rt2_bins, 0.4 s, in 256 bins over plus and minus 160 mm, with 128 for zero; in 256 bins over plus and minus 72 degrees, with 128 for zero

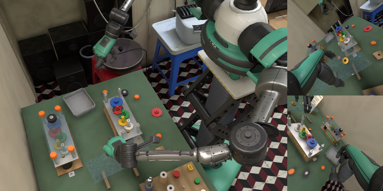R 444 -262 190, 1 1 -100, 92 39 1, 19, tips 16 23 107, 17 71 107, 6 44 74, -10 40 66, -21 39 59. L 536 140 133, -2 -1 -100, -11 99 0, 87, tips 15 4 124, 24 -98 126, 6 -98 126, -10 -43 56, -22 -41 51. Base. Camera 664 627 1085, -26 -58 -77, -91 41 0

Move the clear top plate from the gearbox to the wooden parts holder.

0 129 137 132 128 128 123 203 128 128 128 128 128 128 128 128 128 128 128 128 128 128 128 130 133 79 128 127 120 63 128 128 128 128 128 128 128 128 128 128 128 128 128 128 128 128 128 128
